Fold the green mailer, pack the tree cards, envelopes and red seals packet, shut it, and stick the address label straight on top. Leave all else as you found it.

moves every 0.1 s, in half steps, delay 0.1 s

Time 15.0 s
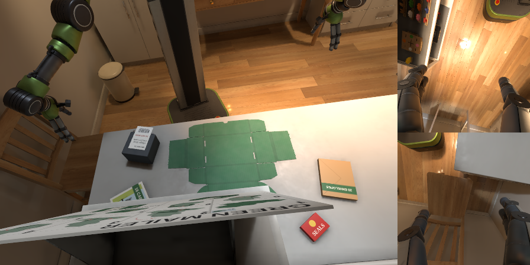C556 R340666377500600500532500405126t500425646i512574647m488574647e381584435 L632666476500600500467500595126t500575645i512426647m488426647e565591502

R500498503 L500498503
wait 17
R507498499497502500500t500501500i500499500m500499500 L496500495499498498500t500499500i500501500m500501500
R539502479486506501500t500509500i500491500m500491500 L480502462490494490500t500491500i500509500m500509500
R577506456474512503500t500512500i500488500m500488500 L460502425479488484500t500488500i500512500m500512500
R610506442466518502500t500511500i500489500m500489500 L440500397470482478500t500489500i500511500m500511500
R626502442464520501500t500510499i500490499m500490499 L426494390467480478500t500489500i500511500m500511500
R633496451463522496500t500511500i500489500m500489500 L417486395465478482500t500489500i500511500m500511500
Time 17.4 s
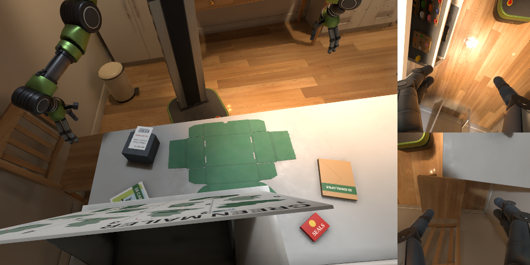C556 R353667370498599486526487404106t500438646i512561647m488561647e390591441 L625666463510599489461514591107t500563646i512439647m488439647e555597503

R635490460464520493500t500511500i500489500m500489500 L409480401465480485500t500489500i500511500m500511500
R638482473464520491500t500512500i500488500m500488500 L404474410464478491500t500489500i500511500m500511500
R640476485467520488500t500511497i500489496m500489496 L398470418464480493500t500489497i500511496m500511496
R640470498469520484500t500511492i500489491m500489491 L391464429465480498500t500489493i500511492m500511492
R637466507472520481500t500513485i500487485m500487485 L387458437466480499500t500488487i500513486m500513486
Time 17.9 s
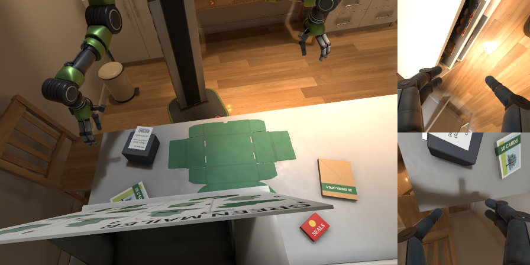C556 R382665362498593462510463408070t500455644i512543645m488543645e402601453 L606662442523592468451539578071t500545644i512457645m488457645e538605507

R636462519475518479500t500507496i500498500m500498500 L382454446467480504500t500491494i500504499m500504499
R632460530478518479500t500513497i500492499m500492499 L379452456469482507500t500488497i500508499m500508499
R628456540481516477500t500503496i500498497m500498497 L377448469470484511500t500497494i500503494m500503494
R624452549483516475500t500509495i500491494m500491494 L376446477473486514500t500493497i500507496m500507496
R619448558486514473500t500514492i500488494m500488494 L376444487474486516500t500504497i500497497m500497497
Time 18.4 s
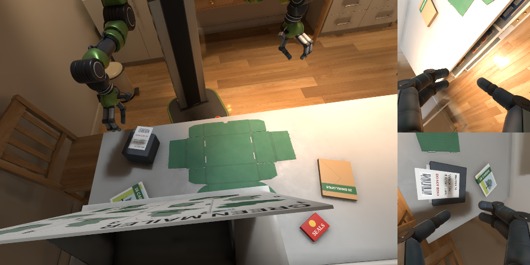C556 R410656367505585447491448415044t500470633i512531636m488531636e409608469 L582652431526584452440553560044t500531633i512469635m488469635e525610517

R615446566489512473500t500497499i500503500m500503500 L377442494475488517500t500500499i500499500m500499500
R609444574493510472500t500492498i500505497m500505497 L376440503478488520500t500492495i500506497m500506497
R604442581494508474500 L377438510479490522500t500500499i500500499m500500499
R598442586496508473500 L379438519483492524500t500493495i500507495m500507495
R591440591499506473500 L381438524483494524500t500506500i500496498m500496498
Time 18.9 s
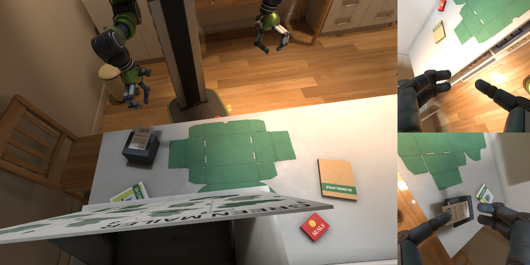C556 R434645381515579441474445420046t500468629i512531631m488531631e411611485 L556639430521578441428553545039t500528630i512471633m488471633e516611529

R585438596500506472500 L384436532486496524500
R578436599503504472500 L385436539487496526500i500495500m500495500
R572436604504502473500 L388434547490498526500
R565434609507500474500 L397438547493498526500
R559434611508498475500 L428456535495500519500
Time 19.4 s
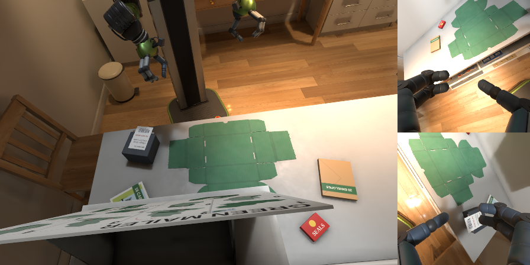C556 R451632401527576441461453421047t500467629i512532631m488532631e409611500 L531626437510575435418543537047t500532630i512468630m488468630e510611542

R551436608510498477500 L461476519
R536456576507498484500
R517476540
hold
hold
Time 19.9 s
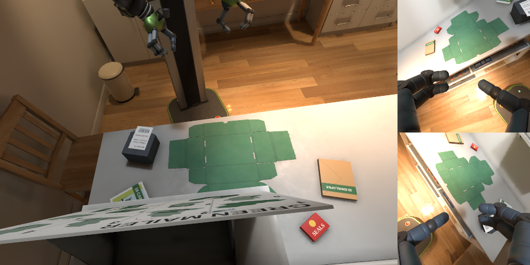C556 R460622419537575445456462419047t500467629i512532631m488532631e405611508 L524622440505575434415538537047t500532630i512468630m488468630e510610544

R500500500
hold
hold
hold
R498498504 L499498506
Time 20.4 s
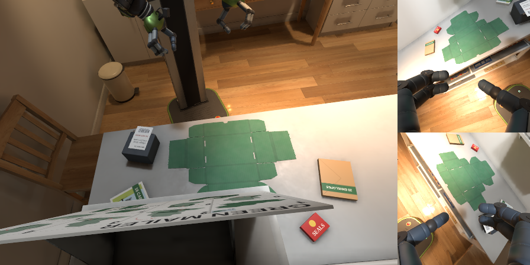C556 R460622418537575445456462419047t500467629i512532631m488532631e405611508 L524622440505575434415538537047t500532630i512468630m488468630e510611544

hold
hold
hold
hold
B505504496
B514511488
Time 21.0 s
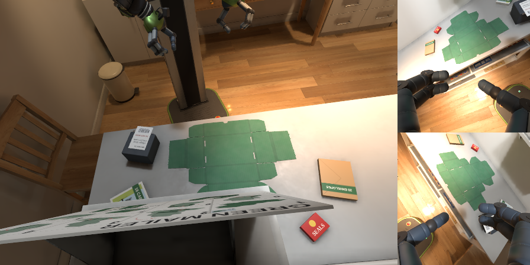C556 R460622418537575445456462419047t500467629i512532631m488532631e406611508 L524622441505575434415538537047t500532630i512468630m488468630e510610544

R503500500 B525519479
B534526472
B543532466
B549537460
B553539457
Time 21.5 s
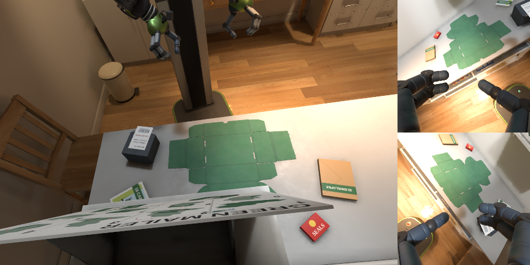C556 R466621408532575442449462423047t500467629i512532631m488532631e422611500 L531621424499575433419538544047t500532630i512468630m488468630e530610525

B554540455
B554539456
B551537458
B545533463
B538529468
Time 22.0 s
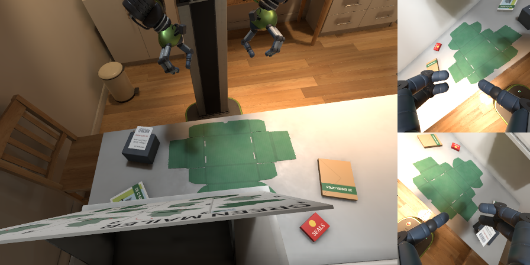C556 R474622387522575438438462432047t500467629i512532631m488532631e444610486 L541622392488575435427538556047t500532630i512468630m488468630e554610494

B529522476
B519515484
B509507493
hold
hold
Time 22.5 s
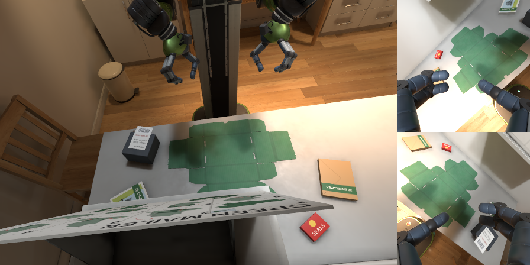C556 R476622378518575436433462436047t500467629i512532631m488532631e451610481 L544622379484575436430538561047t500532630i512468630m488468630e561610483

hold
hold
hold
hold
hold
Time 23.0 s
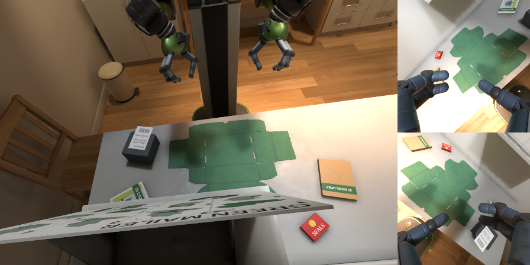C556 R475622378519575436433462436047t500467629i512532631m488532631e451611480 L543622380484575435430538561047t500532630i512468630m488468630e561610483

hold
hold
hold
hold
hold
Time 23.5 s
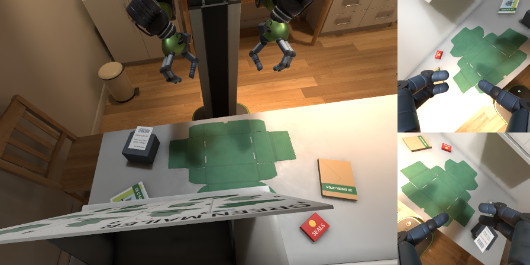C556 R475622378519575436433462436047t500467629i512532631m488532631e451610480 L543622380484575435430538561047t500532630i512468630m488468630e561610483

R501502502 L501502502
R501508502e500510500 L501508502e500510500
R500522503e500522500 L500522503e500522500
R500536503e500538500 L500536503e500538500
R500550503e500546503 L500550503e500546503
